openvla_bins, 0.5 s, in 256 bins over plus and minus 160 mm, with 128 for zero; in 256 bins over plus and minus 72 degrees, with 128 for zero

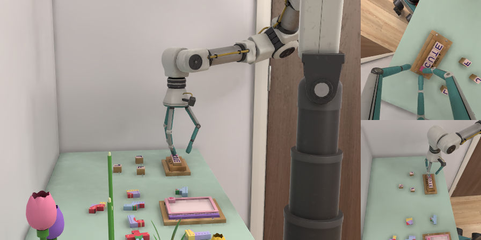R -15 97 1632, -1 98 19, -99 1 -11, 29, tips 0 -38 200, 10 6 202, -11 6 200. Base. Camera 466, 0 -98 -20

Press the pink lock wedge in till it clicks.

129 129 128 128 128 128 42 128 128 128 128 128 128 128 128 128 128 128 128
